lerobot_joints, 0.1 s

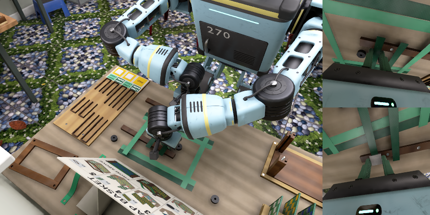R joints 100 20 -98 116 69 -85 98, 356 -32 29, 0 0 -100, 0 -100 0, 31. L joints 107 -2 -104 58 100 -80 59, 510 -32 18, -22 0 -97, 0 -100 0, 18. Torso joints 403. Base. Camera 881 183 758, -53 -34 -78, -54 84 0
{"right_j1.pos": 99.7, "right_j2.pos": 20.2, "right_j3.pos": -98.1, "right_j4.pos": 116.1, "right_j5.pos": 69.3, "right_j6.pos": -84.7, "right_j7.pos": 98.0, "right_grip.pos": 28, "left_j1.pos": 107.1, "left_j2.pos": -2.0, "left_j3.pos": -104.2, "left_j4.pos": 57.9, "left_j5.pos": 100.3, "left_j6.pos": -79.7, "left_j7.pos": 58.7, "left_grip.pos": 17, "t1.pos": 403.3, "forward.pos": 0.0, "left.pos": 0.0, "turn_left.pos": 0.0}

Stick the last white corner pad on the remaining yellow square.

{"right_j1.pos": 100.8, "right_j2.pos": 20.3, "right_j3.pos": -97.3, "right_j4.pos": 116.7, "right_j5.pos": 70.7, "right_j6.pos": -85.3, "right_j7.pos": 98.1, "right_grip.pos": 26, "left_j1.pos": 107.0, "left_j2.pos": -2.0, "left_j3.pos": -104.2, "left_j4.pos": 57.7, "left_j5.pos": 100.3, "left_j6.pos": -79.6, "left_j7.pos": 58.7, "left_grip.pos": 13, "t1.pos": 403.9, "forward.pos": -0.2, "left.pos": -0.1, "turn_left.pos": 0.0}
